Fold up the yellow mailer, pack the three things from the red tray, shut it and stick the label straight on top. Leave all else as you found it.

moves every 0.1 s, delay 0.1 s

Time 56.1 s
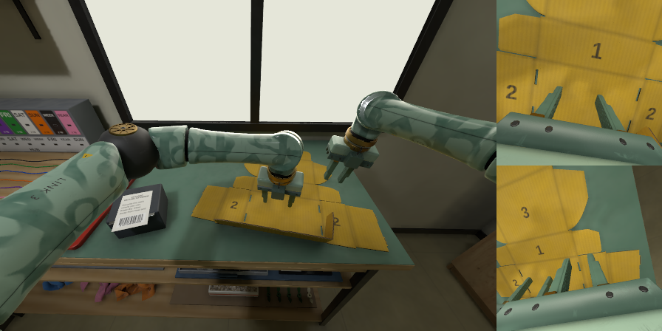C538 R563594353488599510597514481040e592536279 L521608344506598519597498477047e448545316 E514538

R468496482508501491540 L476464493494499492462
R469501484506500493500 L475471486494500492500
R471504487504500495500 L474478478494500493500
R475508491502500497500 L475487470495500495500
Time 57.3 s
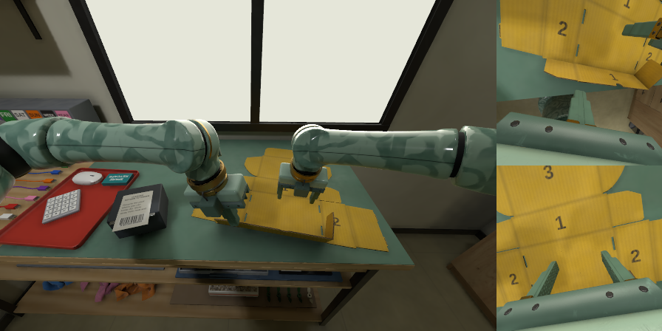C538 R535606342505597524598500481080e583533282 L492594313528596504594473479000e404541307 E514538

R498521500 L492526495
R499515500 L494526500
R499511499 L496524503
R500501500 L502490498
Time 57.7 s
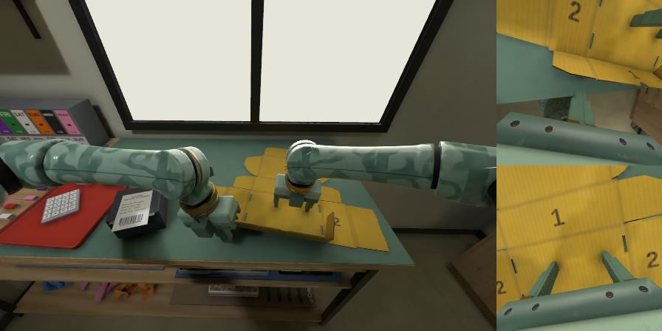C538 R533613342505597524598500481080e581537283 L488605310528596503594473479000e400547305 E514538

hold
hold
hold
hold
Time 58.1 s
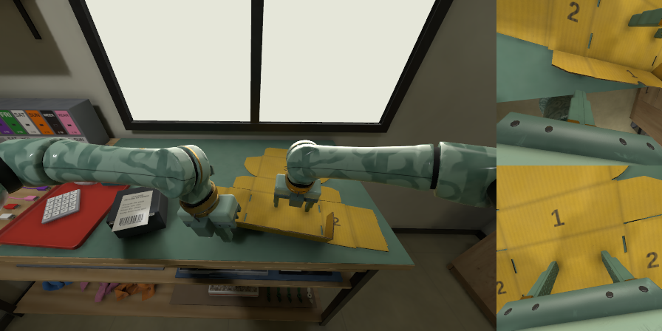C538 R533614343505597524598500481080e581537284 L488603310528596503594473479000e401546305 E514538

R500501499 L499504500
R500503499 L498508501
R500504499 L498510502
R500506499 L498510502
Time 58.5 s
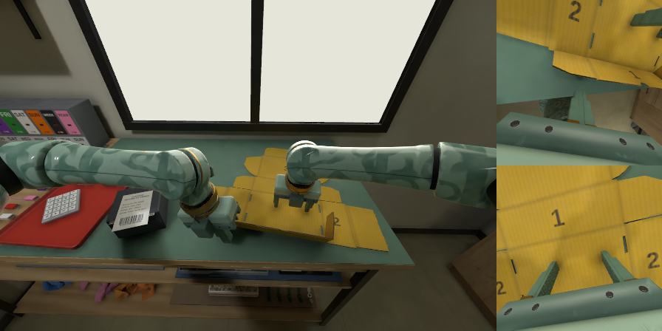C538 R533614343505597524598500481080e581538284 L488604310528596503594473479000e400547305 E514538

R500507499 L498510502
R500509499 L499509502
L499505501
hold
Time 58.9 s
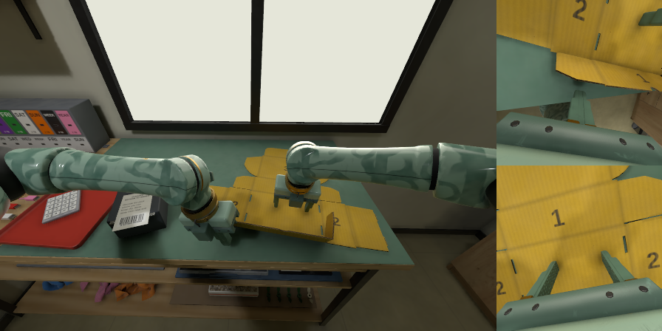C538 R533614343505597524598500481080e581538284 L487609311528596503594473479000e400550305 E514538

L500500500
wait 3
L501500501
L501500502
hold
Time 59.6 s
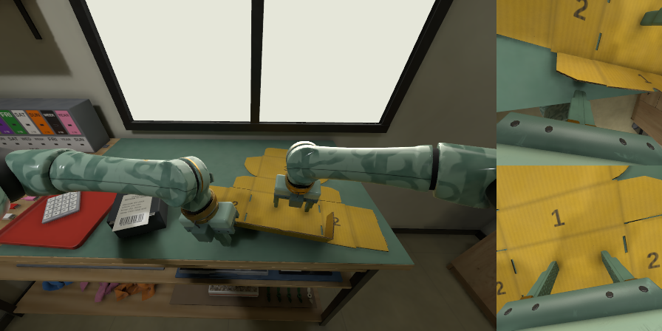C538 R533614343505597524598500481080e581538284 L487609311528596503594473479000e400550305 E514538

hold
hold
L500503506507499498500
L500506512515498496500
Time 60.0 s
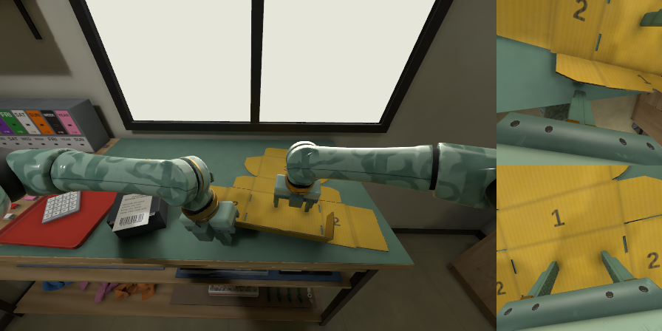C538 R533614343505597524598500481080e581538284 L487609312529596505594473479000e400550305 E514538

L499507514516497496500
L497506516514497496500
L492504524509499498500
L490502531
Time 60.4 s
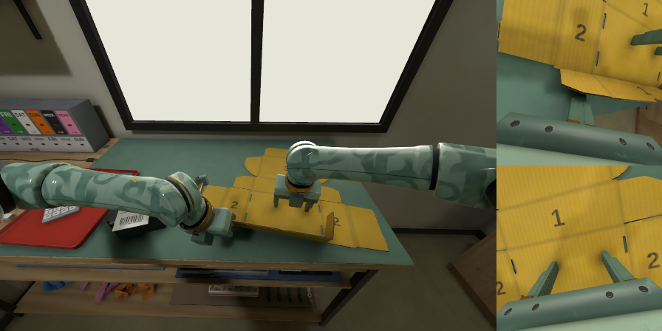C538 R533614343505597524598500481080e581538284 L486612318533591526593473476000e397554302 E514538

L497498534498500500500
L508493532494501501500
L517491526489501503500
L522492517485502504500
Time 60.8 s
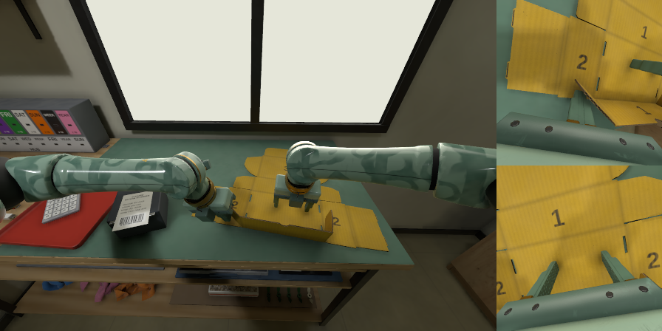C538 R533614343505597524598500481080e581538284 L486611332532592521593473477000e398553303 E514538

L523494509484502504500
L523496503484502503500
L522498498484502503500
L522501493486502503500
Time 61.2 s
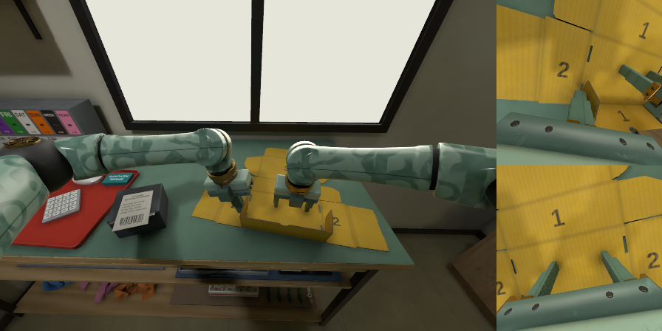C538 R533614343505597524598500481080e581538284 L496609335527596496594472481000e412550311 E514538

L523505484492501501500
L522508478
L513506484
L503501497
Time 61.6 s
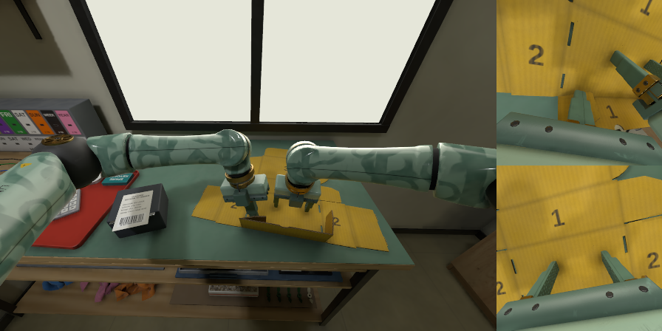C538 R533614343505597524598500481080e581538284 L505611328525596486594472482000e423550314 E514538

L488495512502500500500
L477491523506499499500
L472494519511499497500
L471498512514498497500
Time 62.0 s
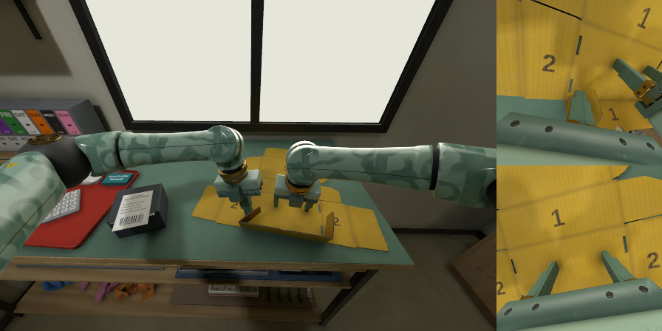C538 R533614343505597524598500481080e581538284 L499608334527596493594472482000e419550313 E514538

L475502512514498497500
L479504519511498498500
L483505532504499503500
L487505543498500507500
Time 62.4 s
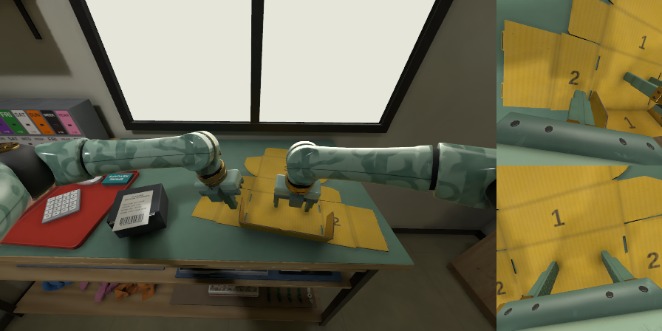C538 R533614343505597524598500481080e581538284 L488609341529595510594473479000e406551308 E514538

L491505547495500510500
L492505549495500512500
L493505548495501513500
L494504545495500512500
